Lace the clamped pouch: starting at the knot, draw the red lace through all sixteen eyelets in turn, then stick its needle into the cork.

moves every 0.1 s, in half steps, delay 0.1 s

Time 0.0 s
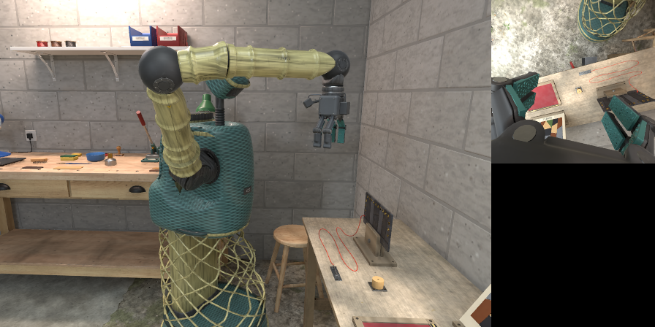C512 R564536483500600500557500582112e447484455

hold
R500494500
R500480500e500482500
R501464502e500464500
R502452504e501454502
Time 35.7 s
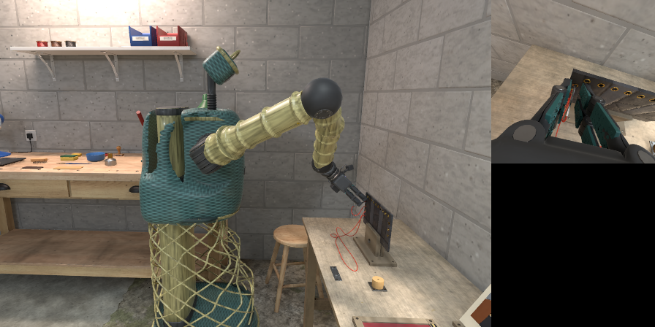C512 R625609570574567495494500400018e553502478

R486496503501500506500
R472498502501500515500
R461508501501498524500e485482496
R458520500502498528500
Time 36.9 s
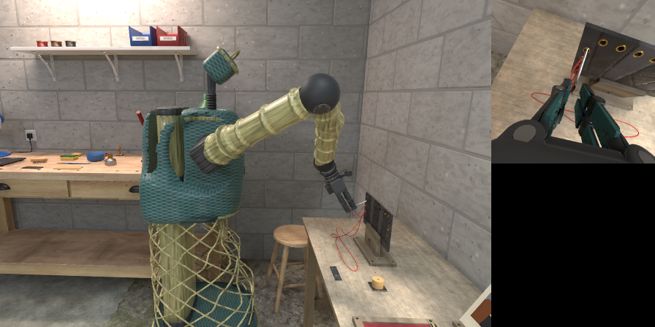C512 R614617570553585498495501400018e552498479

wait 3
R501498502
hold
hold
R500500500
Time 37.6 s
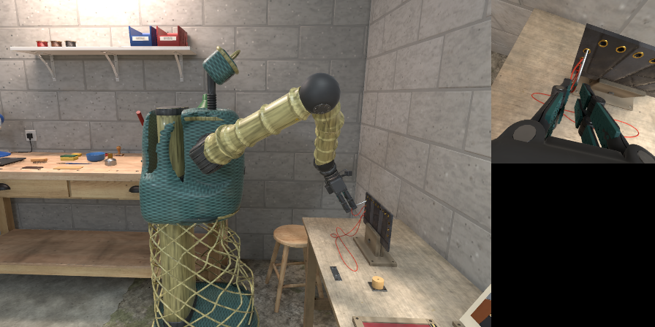C512 R614617570553585498495501400018e552498479

R500502500497502499482e504506500
Re504506500
hold
hold
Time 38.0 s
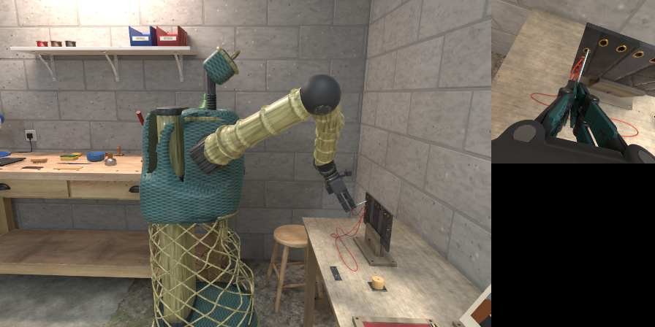C512 R614618570553585496494500400003e553499479

R500498500502500504500
R500488500502500517500
R504476498501500533500e486466513
R512468501502500541500e491472513
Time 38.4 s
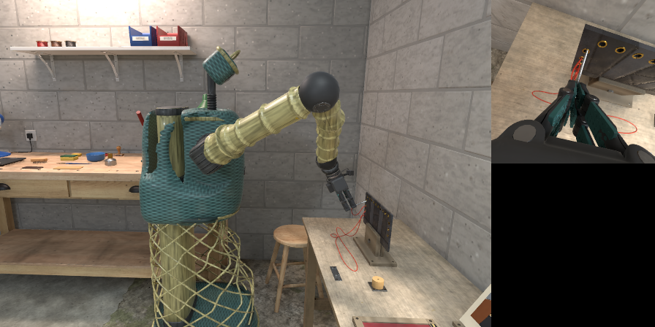C512 R615615570542591497494499400003e551495480

R522468500502500541500e500488509
R532472498501500539500e513510509
R538478499502500537500
R536486500502500528500
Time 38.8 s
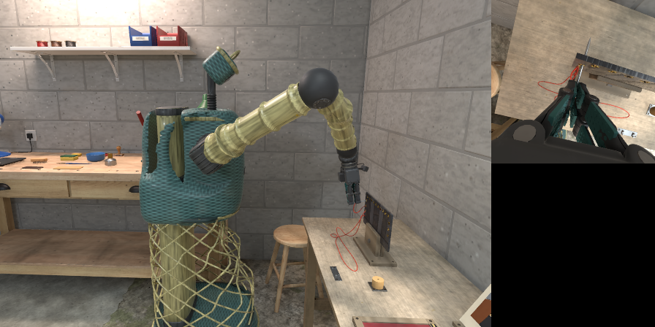C512 R621609570513599499494500400003e553496482

R531492500502500519500
R520496499
R511500499
hold
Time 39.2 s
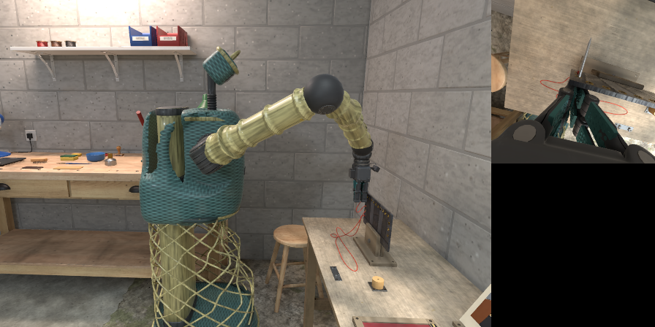C512 R625608569505600500494500400003e556499484

R500500500498500501512
hold
hold
hold
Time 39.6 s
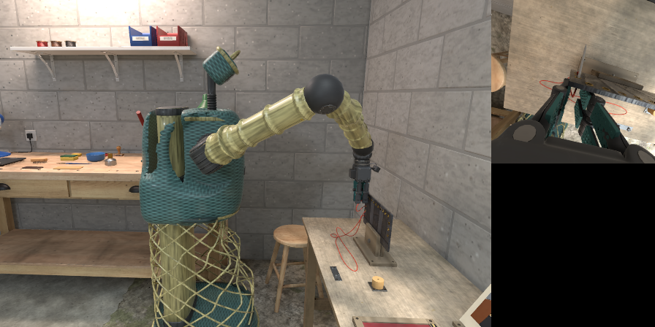C512 R626608569504600499494500400018e556499484

R500494500
R496472502
R492448502
R496434502e478478491
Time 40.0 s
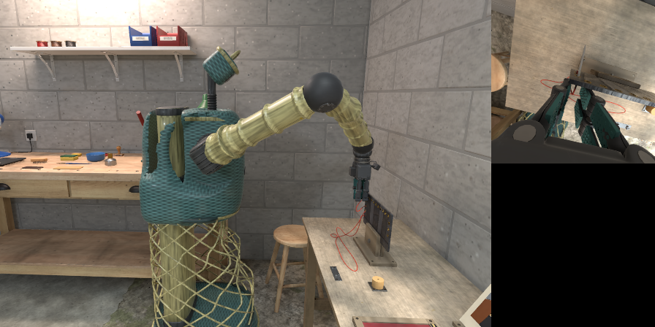C512 R625602569504600500494500400018e554496484

R512436501e486484494
R552458497500500500500e508496512
R585488496e531514527
R584512499499500498500e538526528
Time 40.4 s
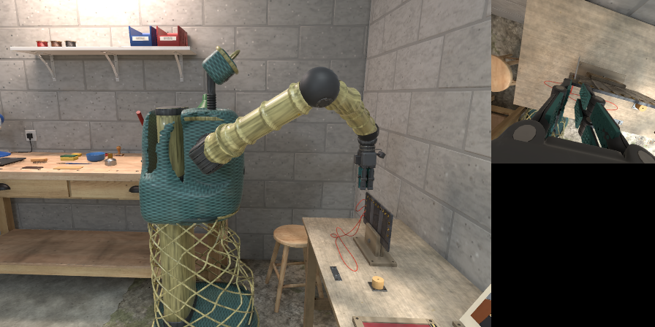C512 R635593569504600500494500400018e556495486

R564526498e534526524
R529542499
R501558502
R490558503
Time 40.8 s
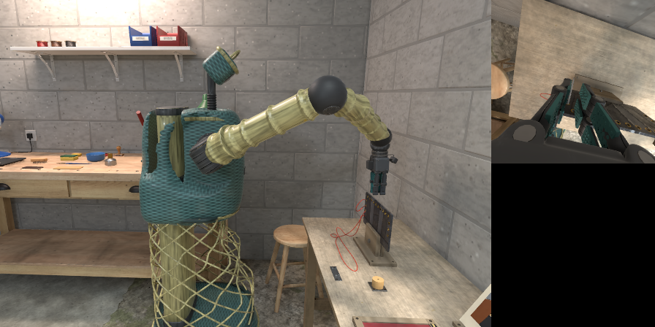C512 R643602569505600499494500400018e561500489

R489548501
R492526502
hold
R500498500
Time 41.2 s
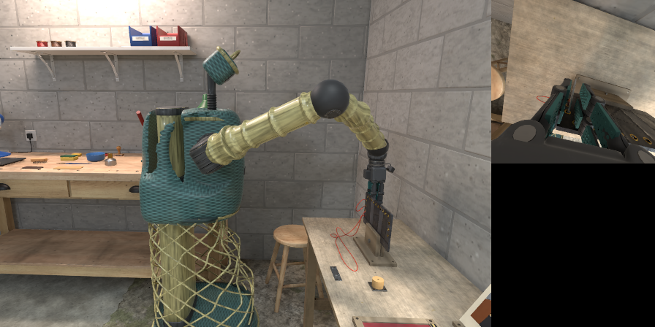C512 R641608569506600499494500400018e562502490

hold
R500500500500500500490
R497500499
R493500499501498502500
hold
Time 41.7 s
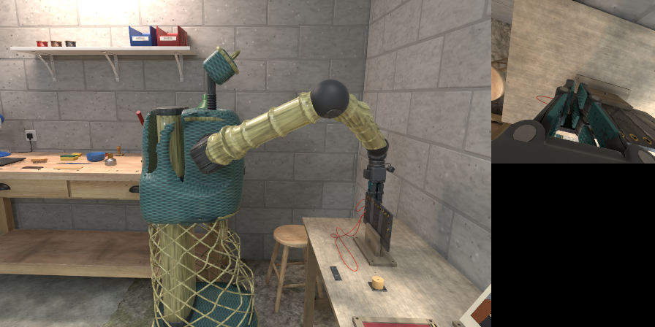C512 R641609568505600499494500400006e562502489

R497500499500500500494
R498498501
hold
hold
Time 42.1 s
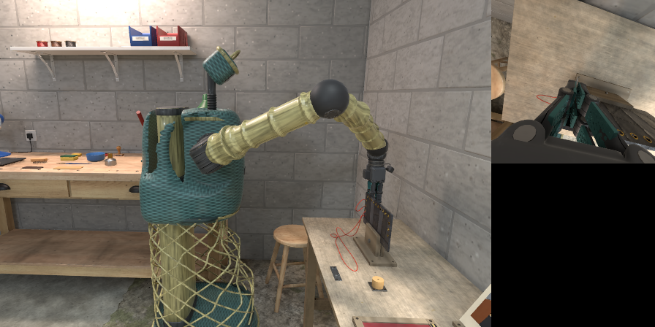C512 R640608568505600500494500400003e562502489

R500500500
R504500500500500491500
R512500501498500483500e493494495
R524500499499500476500e495492498
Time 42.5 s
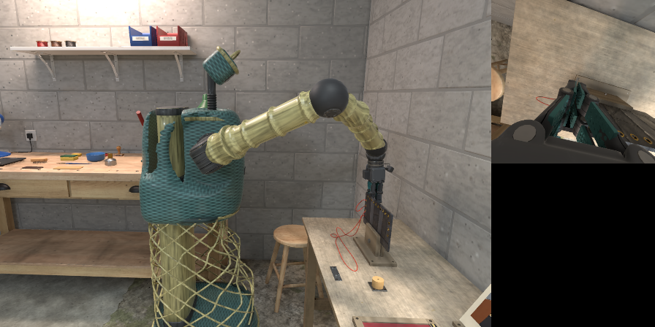C512 R642608568511599499494500400003e561501488

R538502497498504472500e495484507
R552492484493530468500e500466531
R565482468490560465500e506452557
R564478462488578466500e516452579
